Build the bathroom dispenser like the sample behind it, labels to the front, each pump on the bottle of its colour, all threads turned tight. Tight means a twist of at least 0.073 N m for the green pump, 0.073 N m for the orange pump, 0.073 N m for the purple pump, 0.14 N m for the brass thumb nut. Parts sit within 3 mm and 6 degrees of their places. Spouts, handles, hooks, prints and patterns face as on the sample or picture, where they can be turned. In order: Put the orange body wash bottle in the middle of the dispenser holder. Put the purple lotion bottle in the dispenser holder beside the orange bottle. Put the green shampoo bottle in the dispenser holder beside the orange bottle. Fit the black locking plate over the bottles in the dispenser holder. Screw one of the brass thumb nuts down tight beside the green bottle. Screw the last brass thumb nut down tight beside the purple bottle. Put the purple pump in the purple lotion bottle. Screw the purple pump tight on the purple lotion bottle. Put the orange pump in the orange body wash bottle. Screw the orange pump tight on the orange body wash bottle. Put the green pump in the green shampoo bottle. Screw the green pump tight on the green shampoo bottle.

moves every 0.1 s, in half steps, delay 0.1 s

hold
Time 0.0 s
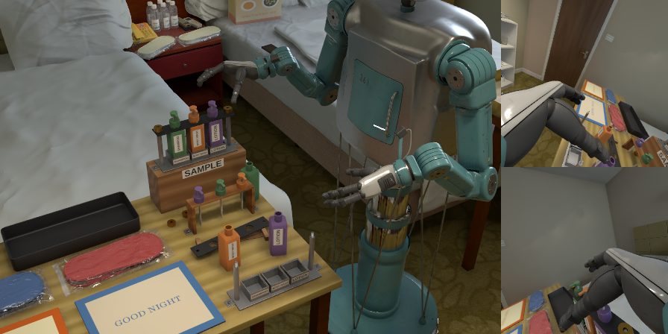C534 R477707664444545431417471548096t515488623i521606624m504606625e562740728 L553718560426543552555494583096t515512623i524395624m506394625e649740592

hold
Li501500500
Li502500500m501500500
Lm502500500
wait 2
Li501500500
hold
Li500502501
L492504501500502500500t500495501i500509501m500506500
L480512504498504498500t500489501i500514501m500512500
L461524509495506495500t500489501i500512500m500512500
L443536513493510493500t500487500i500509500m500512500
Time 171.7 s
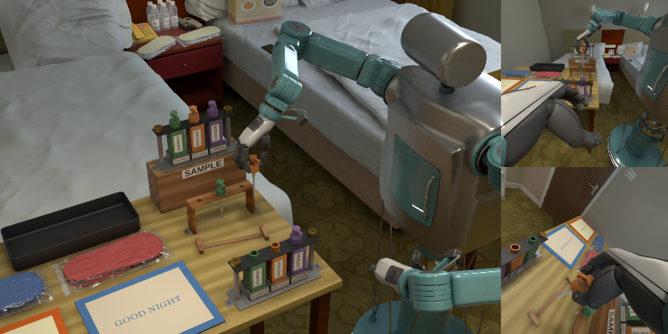C534 R503732602500600500413500451024t515528624i524566625m506567625e532680687 L580737499538577552580500441058t515490624i524417625m507417625e649706475

R531482391498486500500e488476401
R531484389498488500500t501511497i499494498m500495498
R531488391500488500500t501510497
R530498400500488500500i499495498
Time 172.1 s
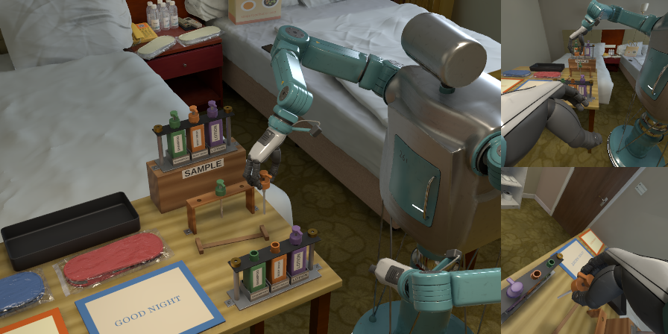C534 R509729578501600500417500444024t515528624i524567625m506567625e529675666 L581737499538577552580500440058t515490624i524417625m507417625e648706475

R526510414498488500500t502511497
R517520443498492500500t502515496i499493498m500493498e504506449
R507524473498496500500t502518495i498491498m500492497
R503518492t502519495m500491497
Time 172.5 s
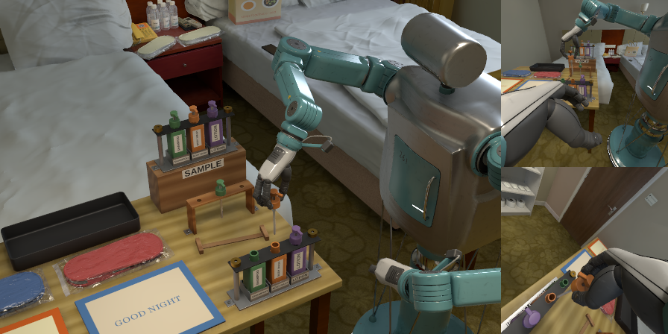C534 R515731560501600500422501437024t515528624i524566625m506567625e529676649 L580736499538577552580500440058t515490624i524417625m507417625e649705475

Ri498490498
hold
Rt501517495i499491497m500492497
Rt501515496i499492498m500493498
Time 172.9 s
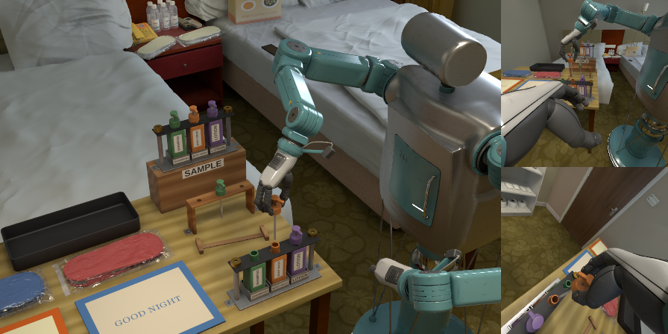C534 R515732559501600499422500437024t516528624i523567625m507567625e529677649 L580737499538577552580500441058t515490624i524417625m507417625e649705475

Rt501513496
Ri499493498m500494498
Rt501512497
hold
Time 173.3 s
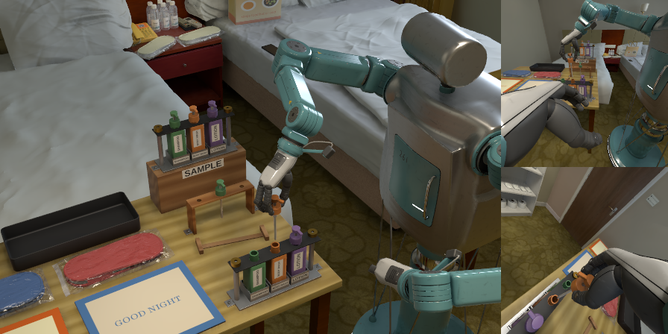C534 R515732560501600499422500437024t515528624i524567625m507567625e529677649 L580737499538577552580500441058t515490624i524417625m507417625e649705475

R500508502t501513497
R504522502t501514496
R504542502500500502500m499493498
R504562502
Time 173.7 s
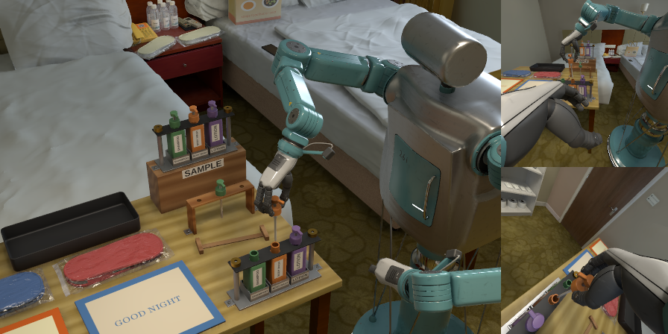C534 R515735560500600499422500437024t515528624i524566625m507567625e528679649 L580737499538577552580500441058t515490624i524417625m507417625e649705475

R502576500498500502500
R500578500498500504500
R500566500e495532495
R502548500e498520496
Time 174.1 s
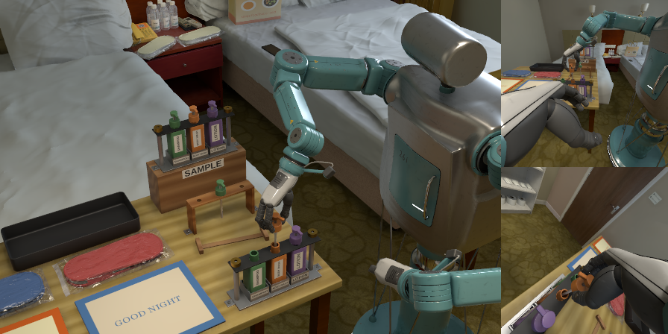C534 R515748560498600499422498437024t515528624i524566625m506567625e527686648 L580737499538577552580500441058t515490624i524417625m507417625e649705475

R500534500e499514494
R500526500
R500522500
R500520500
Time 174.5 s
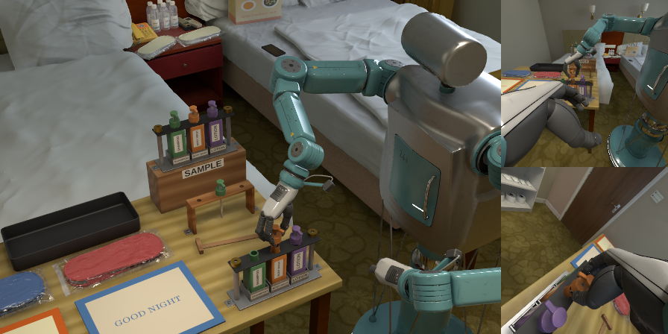C534 R515757560498600499422498437024t515528624i524566625m506567625e527689647 L580736499538577552580500441058t515490624i524417625m507417625e649705475

R500520500
R500520500
R500514500
hold
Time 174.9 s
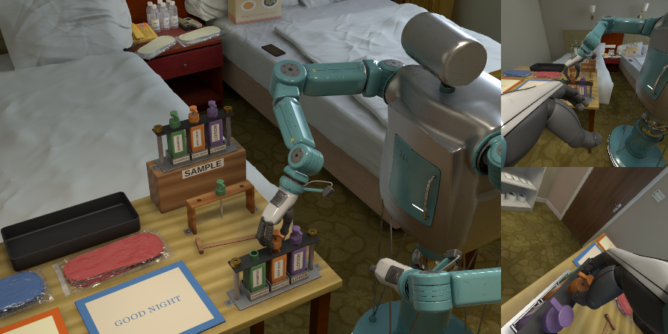C534 R515761560498600499422498437024t515528624i524566625m506567625e526692646 L580737499538577552580500441058t515490624i524417625m507417625e649705475

hold
R500500500
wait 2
Rt500507498i499496499m500497499
R500498500t500499500i500499500m500499500
Ri500501500m500501500
R500496500t500499500i500502500m500502500
R500486500t500499500i500503500m500503500
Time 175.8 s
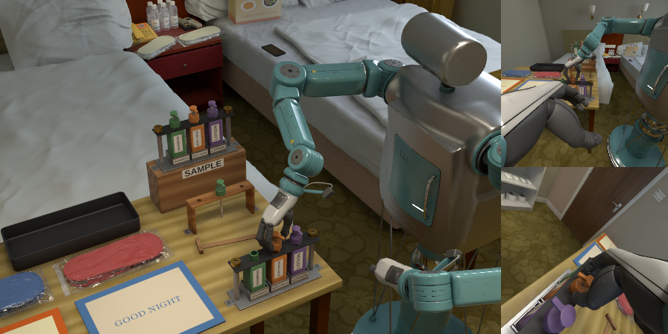C534 R516761560498600499422498437027t515526624i524567625m506568625e526693646 L580737499538577552580500441058t515490624i524417625m507417625e649705475

R500472500t500498500i500503500m500503500
R496466498502500498500t500493500i500507500m500506500
R495470493503498496500i500505500
R501482474i500504500
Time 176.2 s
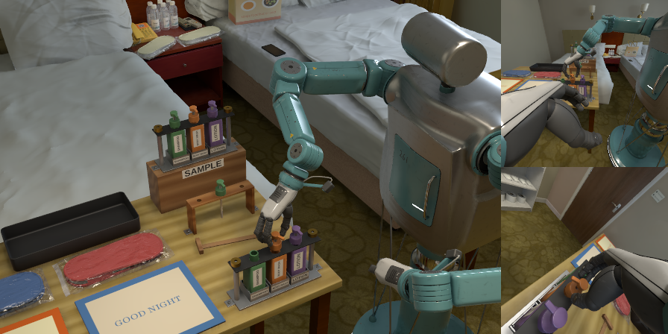C534 R515755559499600500423499437039t515520624i524574625m506574625e527689646 L580736499538577552580500441058t515490624i524417625m507417625e649705475

R505494457e511496456
R494500452
R477500459
R463500474
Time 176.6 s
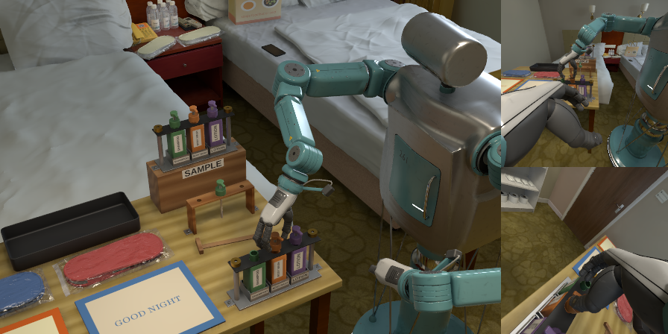C534 R513755551500600500423500436043t515518624i524575625m506575625e529690638 L581737499538577552580500441058t515490624i524417625m507417625e649705475

R453502492
R455502512
R461500529
R479500543e489492540
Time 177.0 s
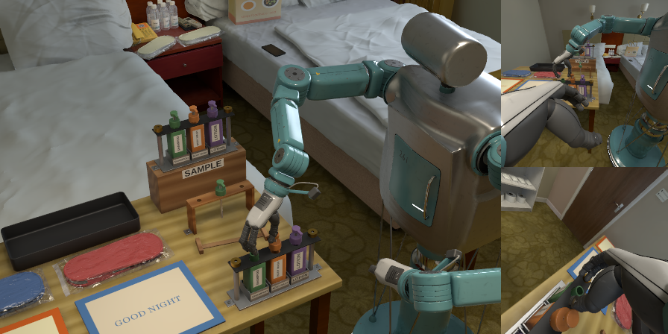C534 R506755551500600500423500436043t515518624i524575625m506575625e529691638 L580737499538577552580500441058t515490624i524417625m507417625e649705475

R498500549
R521500544
R536502532
R546502513
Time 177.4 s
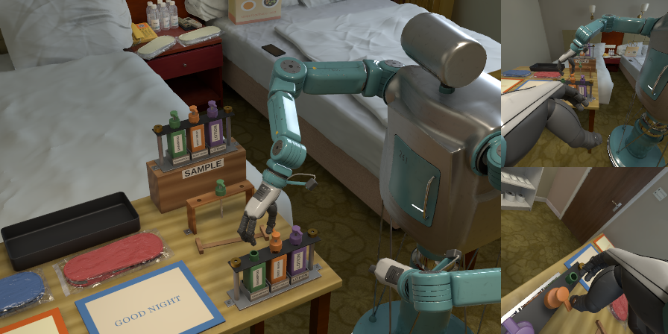C534 R508755561500600500423500436042t515519624i524575625m506575625e526690648 L580736499538577552580500441058t515490624i524417625m507417625e649705475

R545500492
R539500471
R525500457e511498454
R504502451e512500452
